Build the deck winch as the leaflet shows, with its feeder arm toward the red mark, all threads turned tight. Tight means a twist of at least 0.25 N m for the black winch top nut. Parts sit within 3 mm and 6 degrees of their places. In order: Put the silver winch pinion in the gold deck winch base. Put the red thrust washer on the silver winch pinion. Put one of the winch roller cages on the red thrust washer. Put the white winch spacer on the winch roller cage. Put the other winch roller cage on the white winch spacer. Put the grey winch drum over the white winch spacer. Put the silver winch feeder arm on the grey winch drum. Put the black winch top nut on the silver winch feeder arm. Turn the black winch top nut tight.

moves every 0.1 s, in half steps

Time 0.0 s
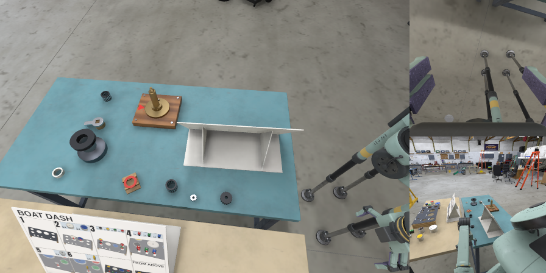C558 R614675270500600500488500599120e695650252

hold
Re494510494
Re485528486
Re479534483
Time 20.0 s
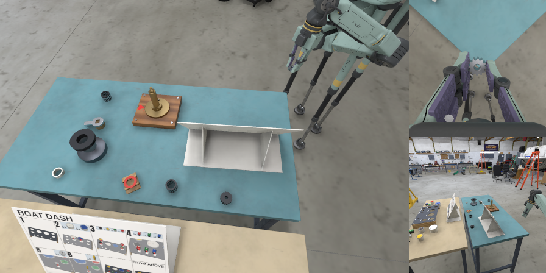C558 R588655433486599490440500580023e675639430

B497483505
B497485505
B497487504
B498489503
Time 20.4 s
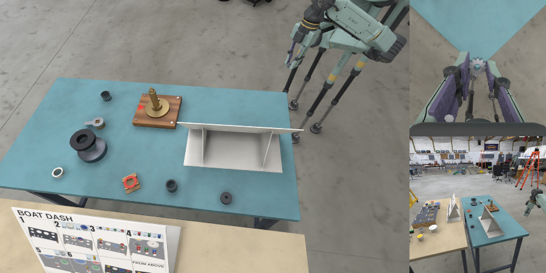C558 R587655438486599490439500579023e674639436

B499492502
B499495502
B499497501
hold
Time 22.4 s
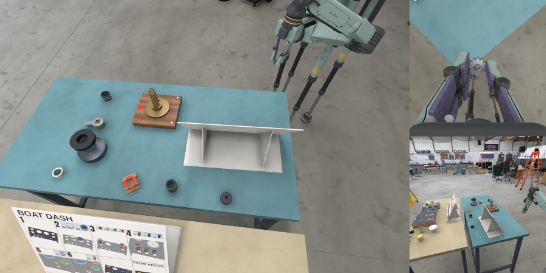C558 R573655445487599489432500574023e660639450

B516470515
B517469516
B518468517
B520466518
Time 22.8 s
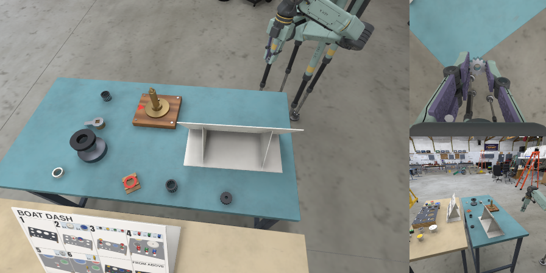C558 R565655447488599488429500570023e651639456

B520464518
B520464518
B521462519
B522461520
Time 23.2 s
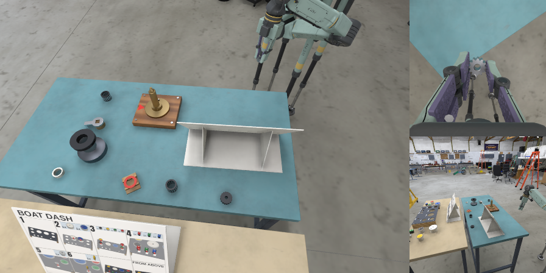C558 R555655449488599487425500566023e641639463

B523460520
B523459521
B523458521
B524456522
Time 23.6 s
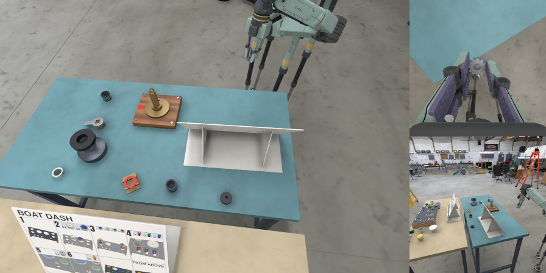C558 R544655450489599487421500562023e629639470

B525456522
B525456523
B525456523
B526454524
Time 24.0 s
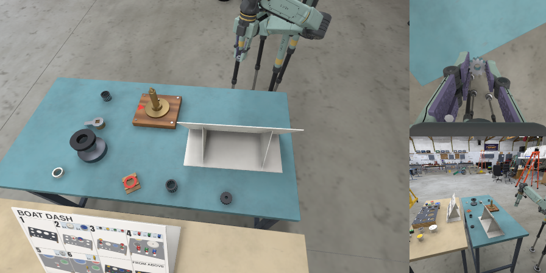C558 R532655451490599486417500556023e615639476

B527453524
B527453524
B527453524
B527453524
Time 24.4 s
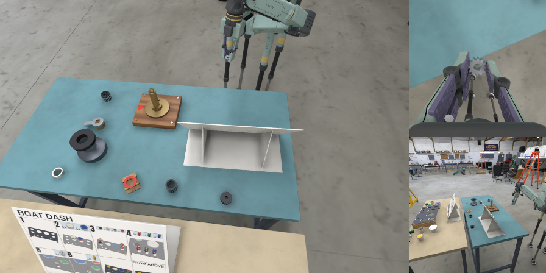C558 R520655451491599485414500551023e601639482

B527452525
B526452524
B527451525
B527453524
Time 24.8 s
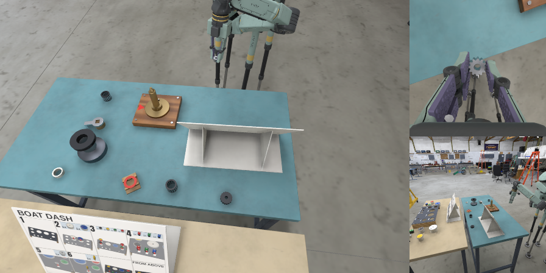C558 R506655450492599485410500544023e585639487

B527453524
B527453524
B527453524
B527453524
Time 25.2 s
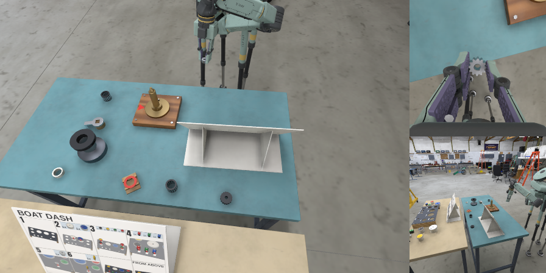C558 R494655448493599484407500538023e570639490

B526453524
B526454524
B526454524
B525455523
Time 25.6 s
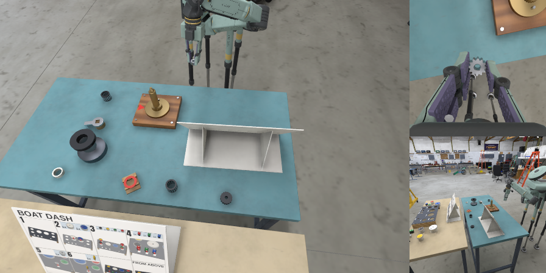C558 R481655446495599484405500531023e554639493

B525455523
B525456522
B524458521
B524458521
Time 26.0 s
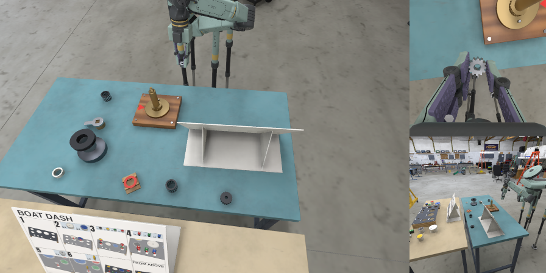C558 R470655443496599483403500525023e539639494

B523458522
B522460521
B522461520
B522462519
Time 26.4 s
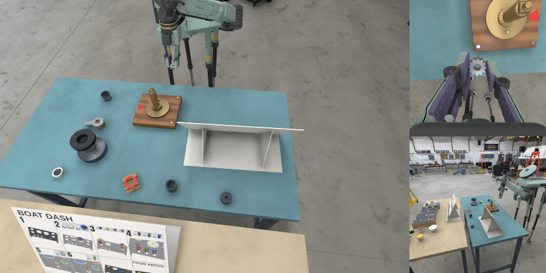C558 R460655439497599483402500519023e526639495

B521463519
B519465518
B519466517
B518467516
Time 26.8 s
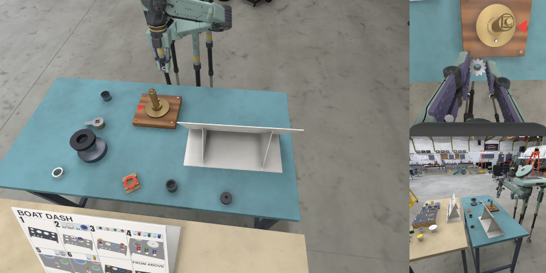C558 R451655435497599483401500514023e514639495

B518468516
B516470515
B516472515
B515474514
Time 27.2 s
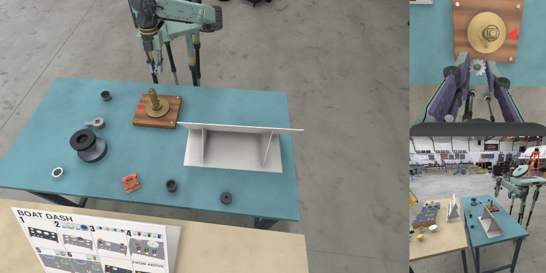C558 R443655432498599483400500509023e503639494

B514475513
B513476512
B512478511
B511480510
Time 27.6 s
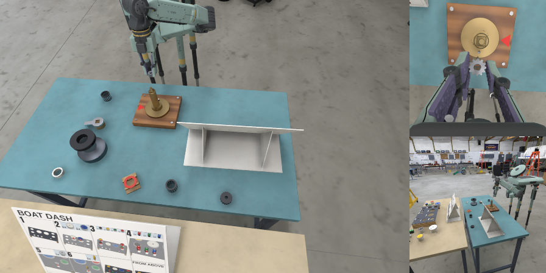C558 R437655429499599483400500505023e496639493

B510482509
B509484508
B508485507
B507486507
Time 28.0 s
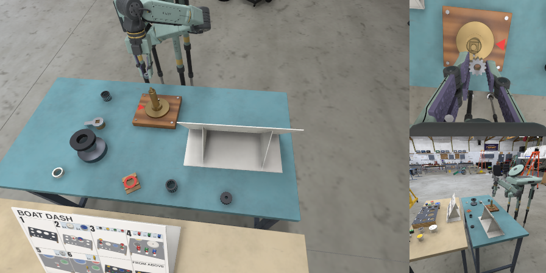C558 R433655426499599483400500503023e490639492

B506489506
B505491505
B504493504
B503495502
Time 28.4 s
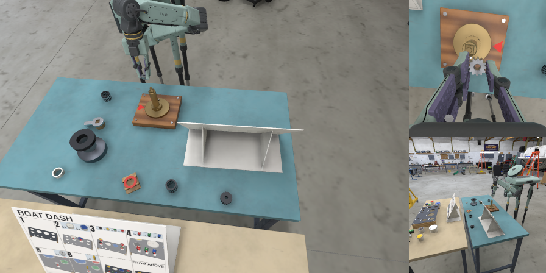C558 R431655425500599483400500501023e487639492

B502497501
hold
hold
hold
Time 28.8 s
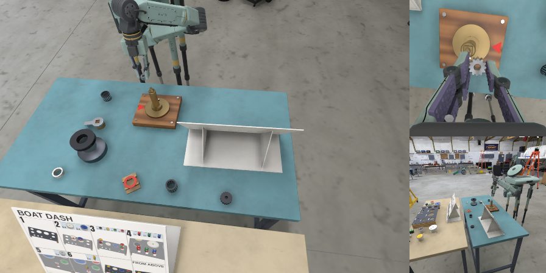C558 R431655425500599483400500501023e486639491

R511504519500496500500e505492533
R520514540500492500500e512488564
R526538550500488500500e522508575
R525566548500486500500e525530565
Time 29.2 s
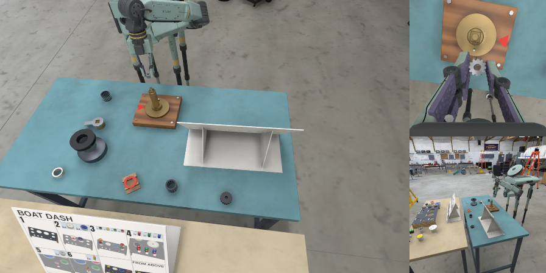C558 R435660432501598482400500495023e488638502

R517592532501486502500e525546548
R510602518501486502500
R505598511500488500500
R506582508500490500500
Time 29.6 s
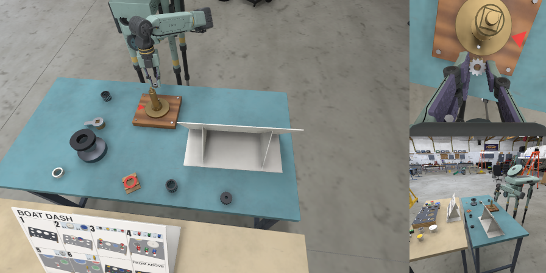C558 R437681436502598483401500486023e493648509

R504560507500492500500
R502538503500494500500
R499518503
hold
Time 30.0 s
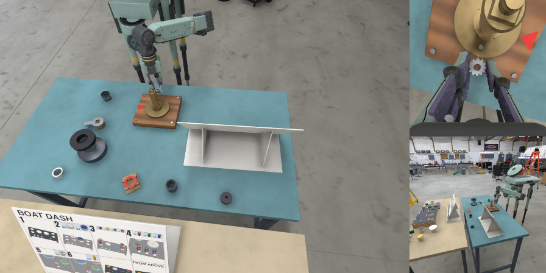C558 R437688437503598483402500482023e494653511

R500500500
hold
R499502496
R499512481
R499522470
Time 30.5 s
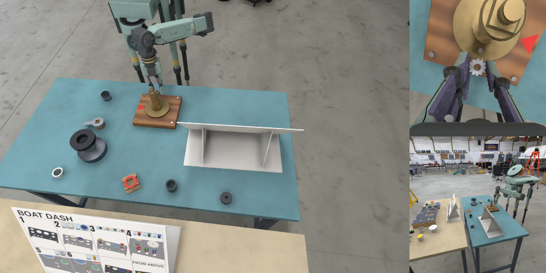C558 R437690434503599483402500482023e494653510

R499526470
R499526481
R499522491500500500500
R499518498
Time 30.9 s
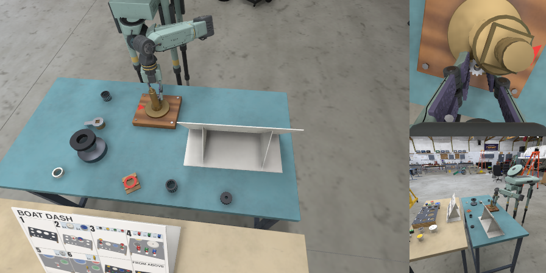C558 R437695431503599483402500482023e495655506

R500514500
R500514500
R500514500
R500512500
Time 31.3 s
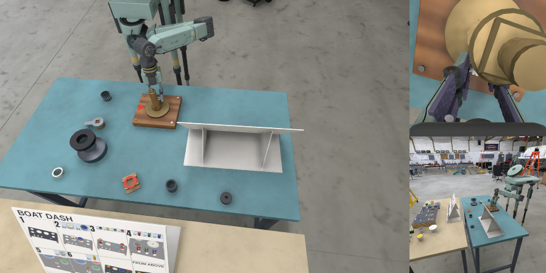C558 R437698431503599483402500482023e495657506

hold
R500502500
hold
hold
R500500500500500500512
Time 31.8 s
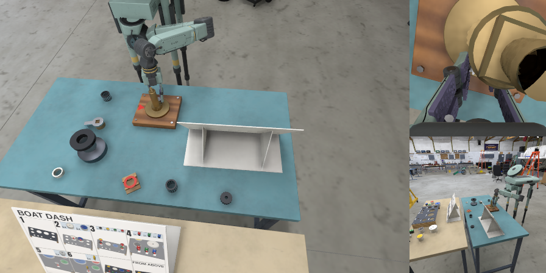C558 R437699431503599483402500482023e495657506

hold
hold
hold
R501496502
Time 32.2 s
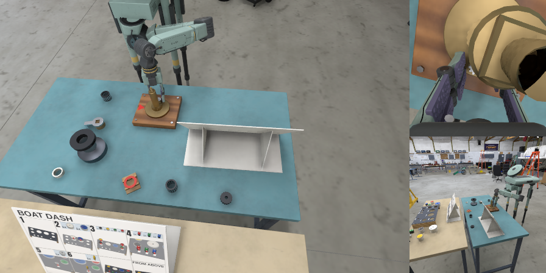C558 R437699431503599483402500482036e495657506

R501476502
R502454506e496472508
R504436527
R501430548500494500500
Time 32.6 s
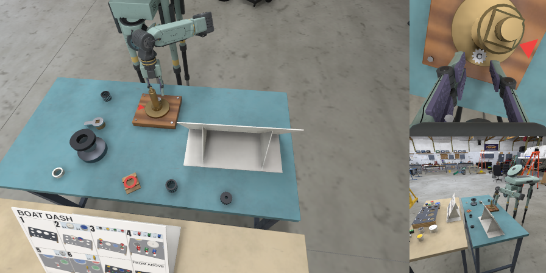C558 R437688435503599483402500482036e494652508

R476448543500468500500
R447478526500438500500
R427506506500420500500
R420522496499412498500e465446413
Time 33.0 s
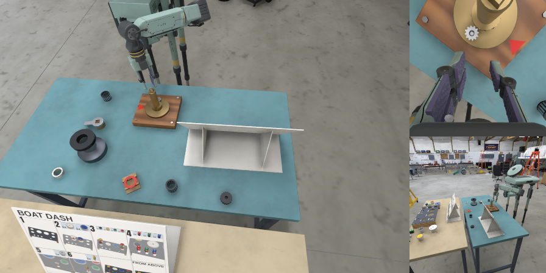C558 R426685439511598486420500440036e489638508

R418528490499412498500e468488374
R417528488500410500500e461500367
R419526487500410500500e446484384
R418526490499410498500e442486392
